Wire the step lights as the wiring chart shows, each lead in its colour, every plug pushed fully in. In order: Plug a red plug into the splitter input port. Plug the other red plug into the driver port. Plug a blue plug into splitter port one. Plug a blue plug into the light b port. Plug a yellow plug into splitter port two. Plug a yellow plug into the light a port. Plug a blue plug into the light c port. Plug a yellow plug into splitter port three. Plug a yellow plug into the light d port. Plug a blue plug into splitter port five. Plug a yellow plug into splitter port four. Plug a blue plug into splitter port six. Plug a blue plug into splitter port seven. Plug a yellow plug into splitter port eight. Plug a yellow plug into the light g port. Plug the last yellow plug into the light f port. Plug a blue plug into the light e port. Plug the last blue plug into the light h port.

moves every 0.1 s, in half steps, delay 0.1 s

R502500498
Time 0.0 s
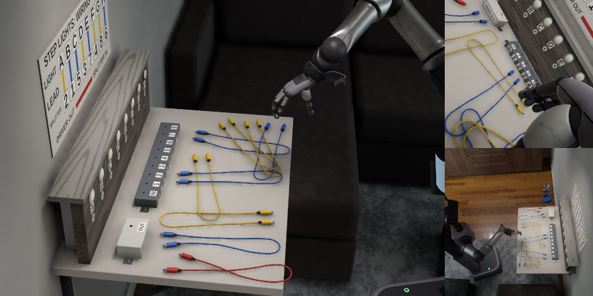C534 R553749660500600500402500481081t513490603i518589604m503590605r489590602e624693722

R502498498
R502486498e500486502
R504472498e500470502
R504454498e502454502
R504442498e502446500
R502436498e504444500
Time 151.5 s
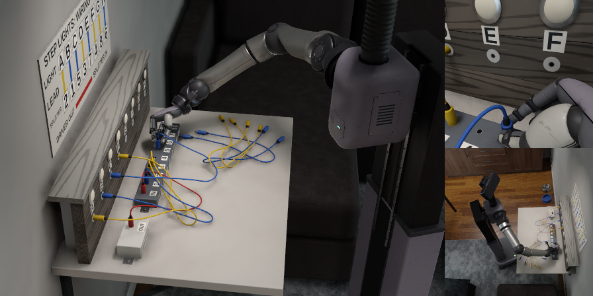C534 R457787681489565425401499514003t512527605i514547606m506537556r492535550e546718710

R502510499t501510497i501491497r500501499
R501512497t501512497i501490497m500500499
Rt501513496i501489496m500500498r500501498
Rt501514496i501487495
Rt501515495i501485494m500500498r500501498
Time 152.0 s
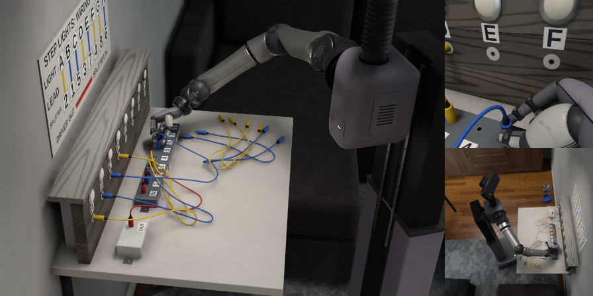C534 R457787681488565425401499515003t512527605i514547606m506537554r492536548e546719710

Ri502485494
hold
hold
hold
R501508497
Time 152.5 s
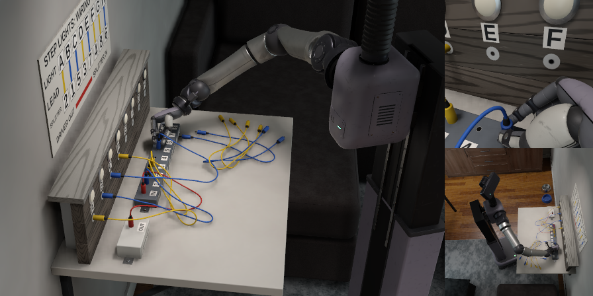C534 R457788681488565425401499515003t512527605i513547606m506537553r492537547e546719710

R501510497t502523491i504479490
R501514497t504529486i506472485
R503518497t504530486
R503520497501500497500
R501522497t503529487
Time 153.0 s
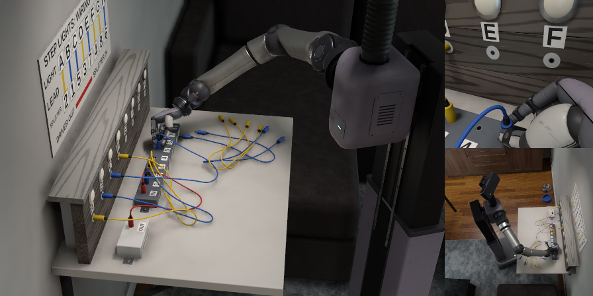C534 R457788681488565425401499515002t512528604i514547606m506537553r492537547e546719709

R501522497
hold
hold
hold
hold
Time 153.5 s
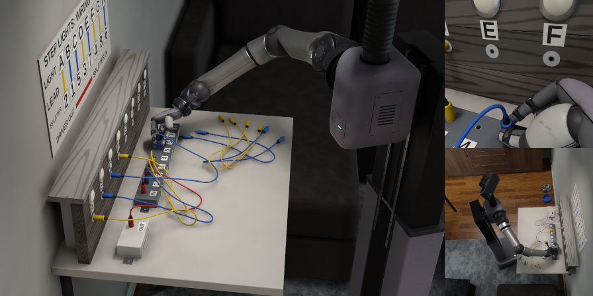C534 R457788681488565425401499515002t513528605i514547606m506537553r492537547e545720709

R500520496
hold
R498520496
hold
hold
hold
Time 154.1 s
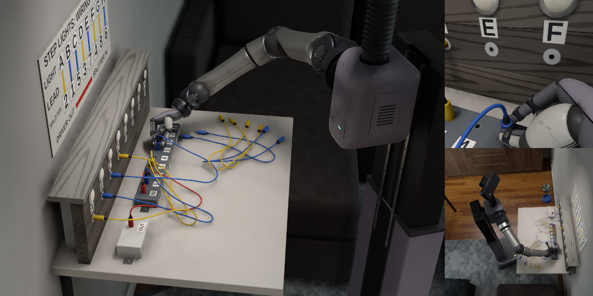C534 R457789681489565425401500515002t513528605i514547606m506537553r492537547e545721709

R501510497t501515495i503485494
R503506497t500501500i500499500
R502502495t499498500i499501500
R501498497t498497500i497502500
R505490515t499496499i499503499
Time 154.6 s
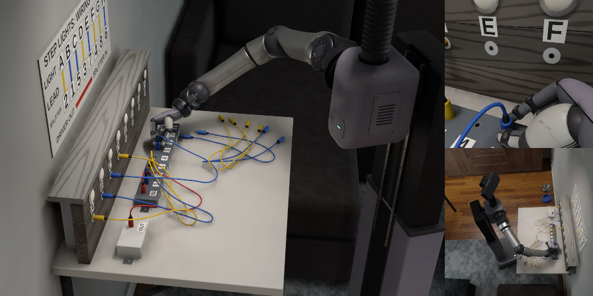C534 R457790681489565425401500515005t513526605i514549607m506537553r492537547e545720709

R508478538t500493500i498508499m500500502r500499502
R518460562504498500500i498511498m500500505r500499504
R533444575511496500500t500496500i499508499m500499504r500499504
R555440576527492497500t500499500i500503500m500498504r500499505
R575448572546486495500m499500505r500499504
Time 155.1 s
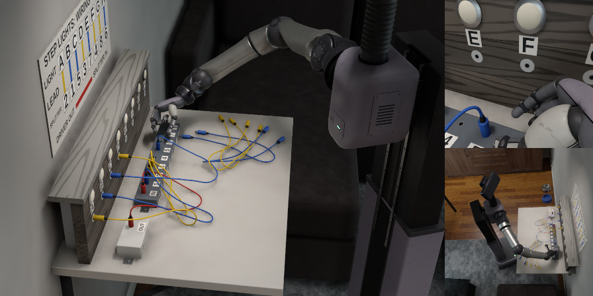C534 R461782691490568428401500514016t512519605i513559605m506537557r492535551e547714712

R586462565564480496500r500499504e542372516
R589476563577478497500m500500502e540376506
R585486559585474500500m500500501e535384495
R581492556589474502500m500500501
R581496554588472507500
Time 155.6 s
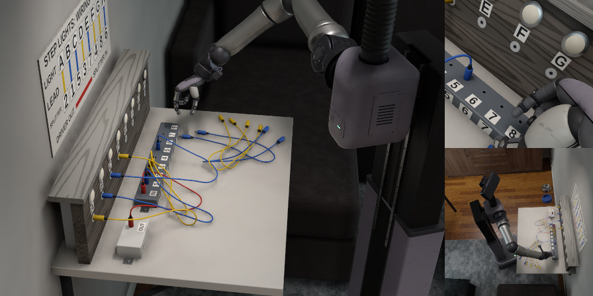C534 R478777707499595469400498499016t512519605i513559605m505536561r492534555e556690715

R580500557587472510500
R581504560587472514500
R583510564584474518500
R584522566579476520500
R580538563571478521500
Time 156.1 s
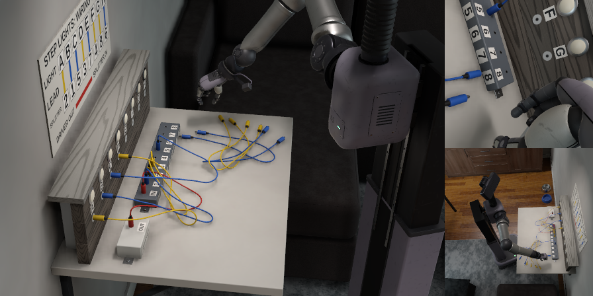C534 R495777722489595530403496477016t512519605i513559605m505536562r492534555e566678714

R563560549554482518500
R542576530536488512500
R521574513518492507500
R508562503
R504540498
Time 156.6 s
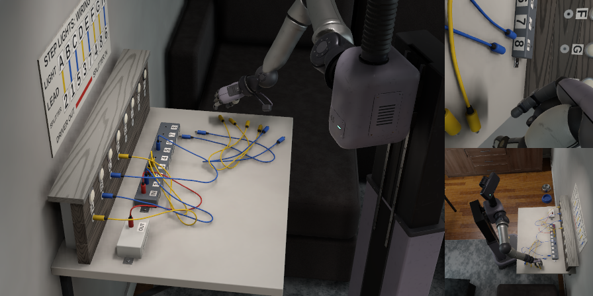C534 R505789732475579556406495466016t512519605i513559605m505536562r492534555e570687717

R501520497502500499500
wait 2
R499502498
hold
R499506498t500502500i500498500
R501514497t501506499i501494499m500500499r500500499
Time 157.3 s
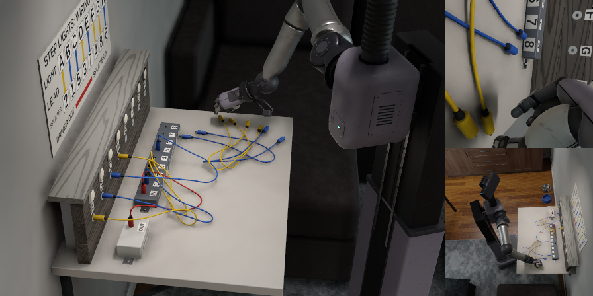C534 R505793732475579557406495465016t512519605i513559605m505536562r492534555e567691717

R501524497t500504500i500496500m500500501r500499500
R501532497t500503499i500497499m500501500
R499532498t500506499i500494499m500500499r500500499
R499530498t500501500i500499500m500501500r500501500
R499522498t500503499i500496499m500500499r500501499
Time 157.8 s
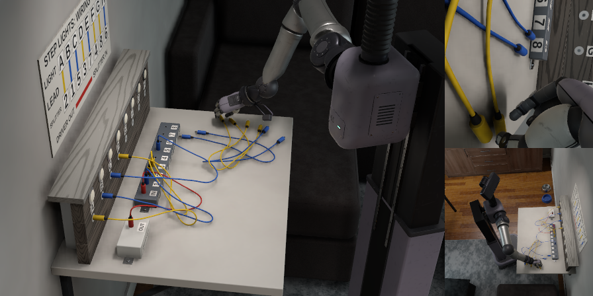C534 R505797732475579557406495465008t513525604i513554605m505537562r492533555e565694717

R500516500498500501500t500499500i500501500m500500501r500500501
R502510499t500498501i499502501
hold
Rt501502500i500497499m500500499r500500499
Rt502496501i500501500m500500501r499500500
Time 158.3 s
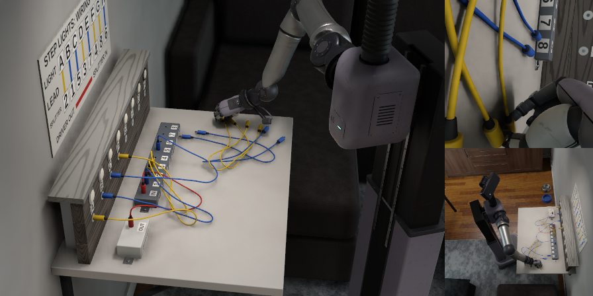C534 R505799731475579556406494465005t511528604i513554605m505537562r492534555e563696717

Rt502502501i501495500
Ri500497501m500500501r500500501
Rt502502501i501496500
Rt502501500i500497499
Rt502505499i501493498m500500499r500500499
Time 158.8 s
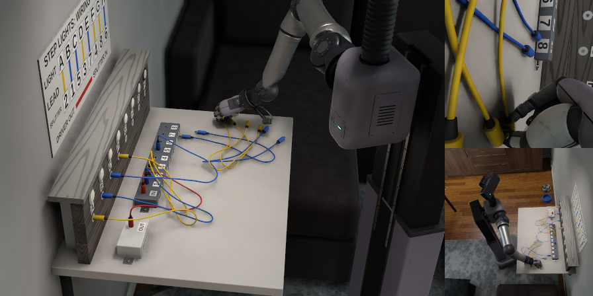C534 R505799731474579556406494465003t511529605i513552606m505537563r491534556e563696717

Rt503509497i502489496m500500497r500500497
Rt503511496i502488496
Rm500500497
Rt503511496m500500497r500500498
Rr500500498
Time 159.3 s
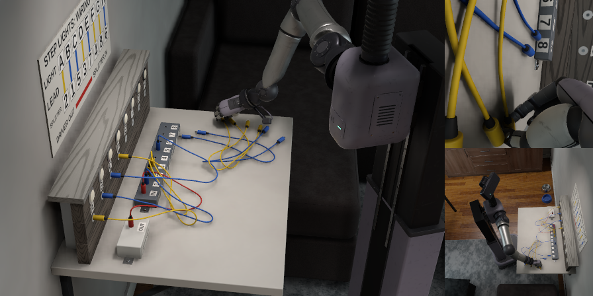C534 R505799732474579556406494465001t511530604i513550605m505537560r491534553e563696717

hold
Ri502488496m500500497r500500498
hold
hold
R498486496499502498500m500500498r500501498
R494462492498506496500e522462499
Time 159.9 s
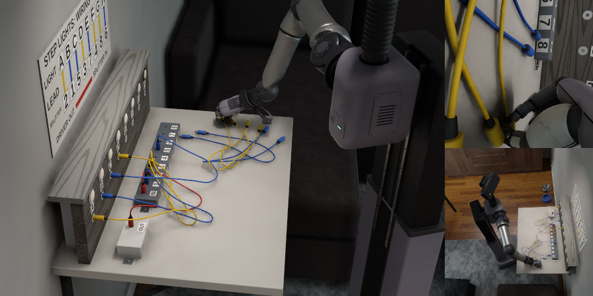C534 R505799732474579556406494465001t511530604i513550605m506537555r492534550e563696717

R484432479491516495500t502509497i502490497m500500498r500501498e529440496
R477412462485528491500t501506499i501494499m500501499r500501499
R466402443474542490500t501505499i500495499r500501500
R458404429465552489500m500500502r500500501
R451412419457560493500i501495498
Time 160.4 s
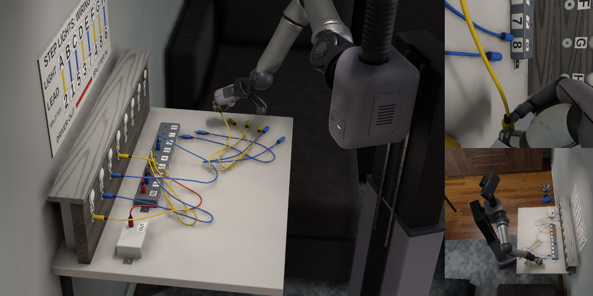C534 R502786727486584553402496480003t512529604i513550606m506538553r491536548e568686716

R447424414455564496500t501507498i501493498
R446434412450566500500t501508498
R444442413449566507500t501509497i501491497m500500499
R443450416447566514500t501510497i501490496m500500498r500501499
R441456417450566520500t501511497i502489496e484530507
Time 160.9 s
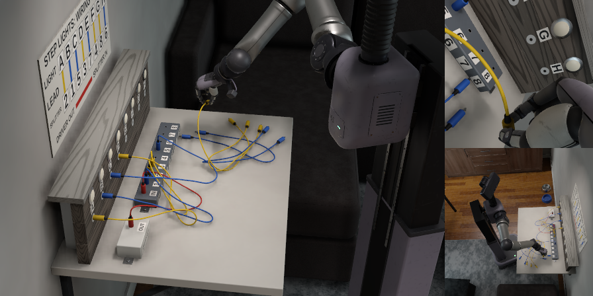C534 R492770709505597524404499526002t512529604i513550606m506537555r491535549e565679714

R440462419450566526500t502511496i502489496e479540507
R440470419453566532500r500500499e472546506
R441476421456568539500m500501499
R441484421458568545500
R440492424461566550500
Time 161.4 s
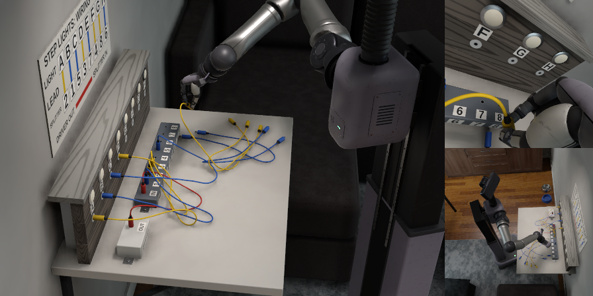C534 R479762691489599489427500569002t511529604i513550605m506538553r491536547e560688716

R439502426465566555500
R440516428471564559500
R442532432476564561500
R446558441484560557500
R455580452489554551500
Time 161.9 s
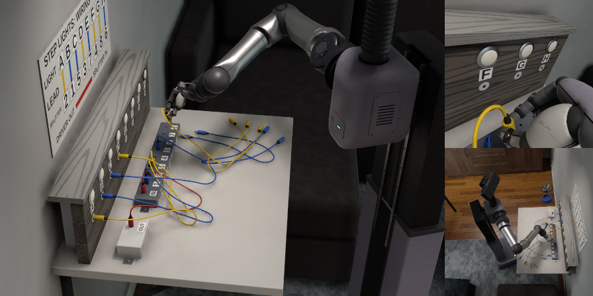C534 R465762676445582482468499595002t511529604i513550605m506538553r491536547e547708712

R469594465495542537500
R484598479498528525500
R493584490t501510497i501491497
R500566496t501506498i501494498
R501540497t501505499i501495499m500499502r500500501
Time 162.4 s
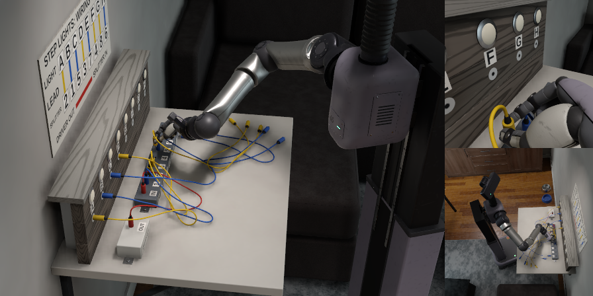C534 R457780669423564497496500600002t511529604i513550605m506538553r491536547e537729700

Rt502505499r500499502
Rt502505499m500499502
Ri500494498m500500502
hold
hold
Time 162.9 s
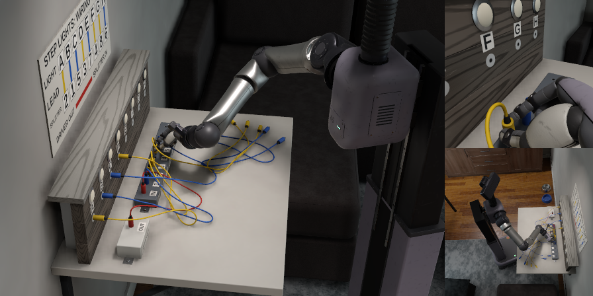C534 R457784669423564498497499600002t512529604i513550606m506537555r492535549e536731699

hold
R499504498500502500500
R498508496
R498512496
R499514498
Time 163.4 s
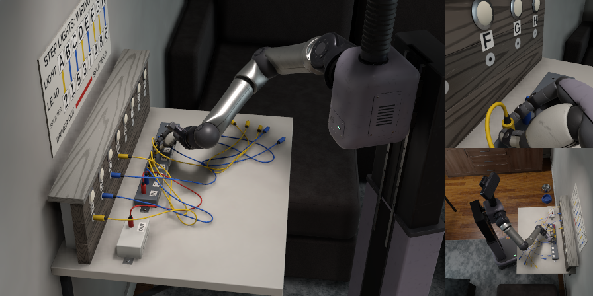C534 R457785669423564498497499600003t512529604i513550606m506537556r492535549e536732698

R500514500
R502512499
R502508499
hold
hold
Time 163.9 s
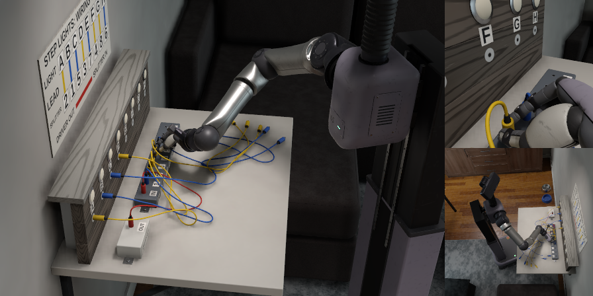C534 R457787669423564499498499600003t512529604i513550605m506537556r492535549e536733698

Rt501507498i501494498r500500501
R501504497t501510497i502490497
Rt502517494i503483494
R501506497t503524490i504477489m500500499r500501499
R501508497t503526488i504474487m500500498r500501498
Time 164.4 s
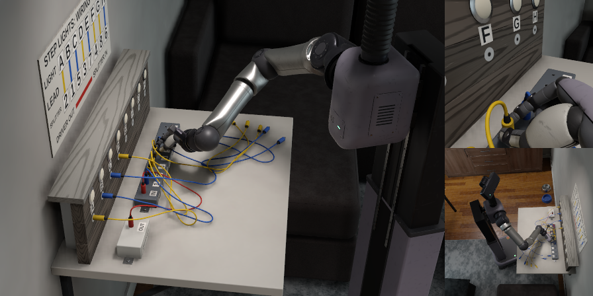C534 R457787669423564498498499600001t513529604i514549606m506537556r491535550e536733698

R500512500t504528487i505473486
R500512500m500500498r500500498
R500512500
hold
hold
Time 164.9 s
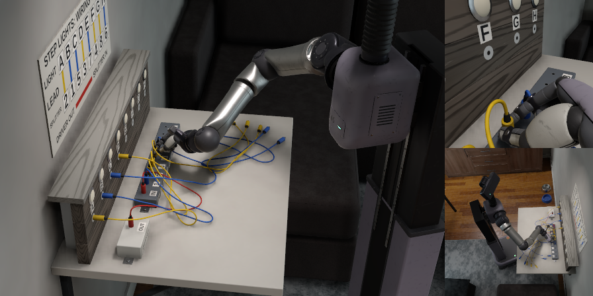C534 R457788669423563498498500600001t513530604i514549605m506537553r491536547e536733697

R499510498
hold
R501512497
R501514497
R501518497
R499522498
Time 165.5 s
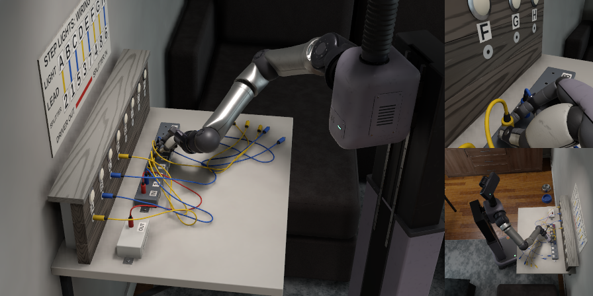C534 R457788669422563499498499600001t514530604i513549605m506537553r491536547e536733697

R499522498
hold
hold
hold
R499518494
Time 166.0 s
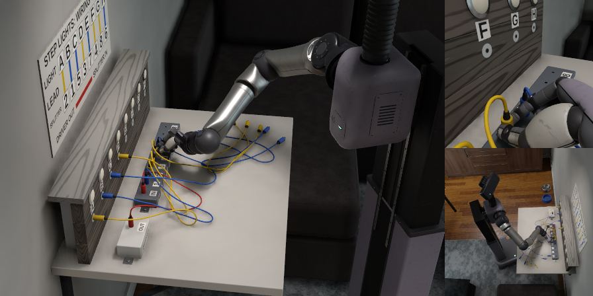C534 R457789670422563499498499600000t516530604i514549605m506537553r491536547e536734697

R499518492
hold
R499516492
R499514492
hold
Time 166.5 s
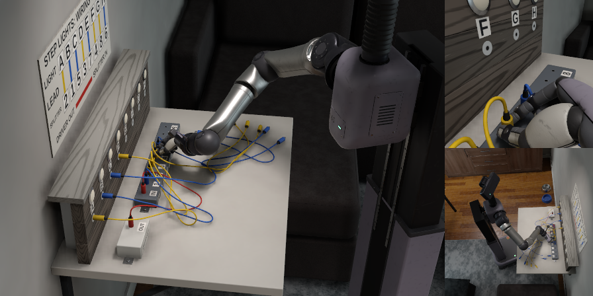C534 R458790669422563499498499600000t515530604i513549606m506537553r491536547e536734696

hold
R499510494
R499506494t500520492i504480491m500500502r500500502
R498504495t499505498i501494497m500500504r500498505
R502502495t498495500i500504500m499500506r500499506
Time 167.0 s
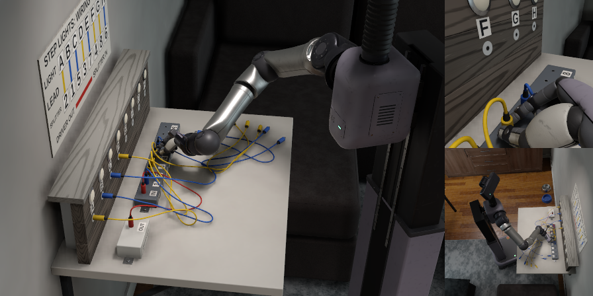C534 R457790669422563499498499600001t514530604i513550606m506537554r492536548e536734696

R517494495t498493500i499505500
R538480496500498500500t498493500m500500502r500499504
R557456501500494500500t499497501i499502500m500500502r500499503
R567436508500486500500t500496500i500504500m500500502
R560420513500466500500t500496500i500504500
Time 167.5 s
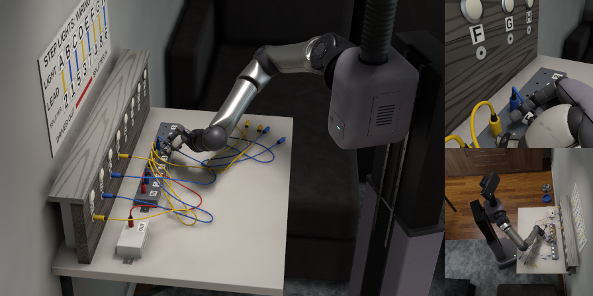C534 R464785669423564497495499600010t512523605i512555606m505537560r492534555e537731700

R546414519501446502500t500497500m500500502
R535416524501426502500
R528422529500414500500
R527436536500406500500e595324532
R527450541500406500500
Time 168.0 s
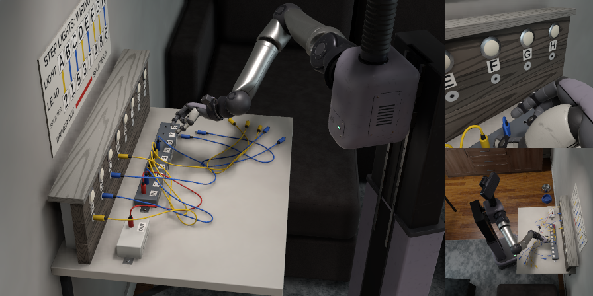C534 R472768673431563464453499588015t512520605i513559606m505537562r492534555e551705714

R525472537503422497500m500499500
R521488532506442493500
R514496527506458493500
R508498523507464495500
R507498521505466496500
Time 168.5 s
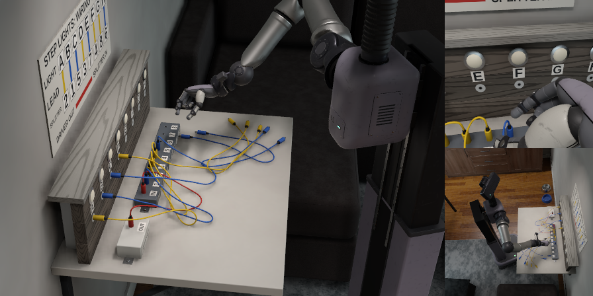C534 R477762679457564437417499556015t512520605i513559606m505536562r492534555e564686716

R507500525508470494500
R505504526510478493500
R503504516509480496500e555576506
R501502506508480499500e544568505
R500500500506478499500
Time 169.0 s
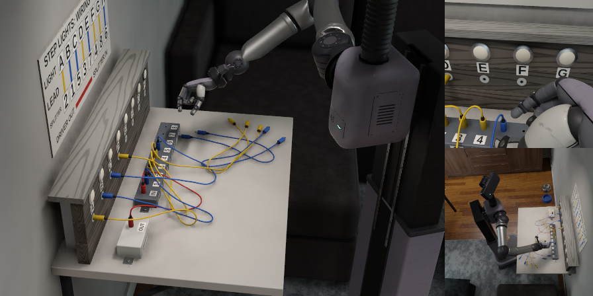C534 R479762684471569434408499539015t512520605i513559606m505536562r492534555e574695718

R500500504506478499500
R499500507507480497500
R500500509507480497500
R501500508508482499500
R500500509508480499500
